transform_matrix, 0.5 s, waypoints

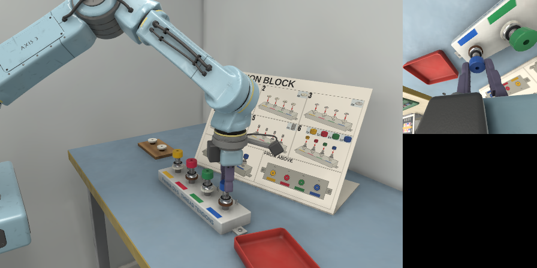R 543 -318 94, -1 0 -100, 40 92 0, 25. Camera 161 -805 427, 51 79 -34, 84 -54 0
matrix: -0.916 0.401 -0.006 0.543 0.401 0.916 -0.001 -0.318 0.005 -0.003 -1.000 0.094; gripper: 0.025

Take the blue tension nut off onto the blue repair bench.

matrix: -0.732 -0.681 -0.010 0.556 -0.681 0.732 0.007 -0.315 0.003 0.012 -1.000 0.093; gripper: 0.000
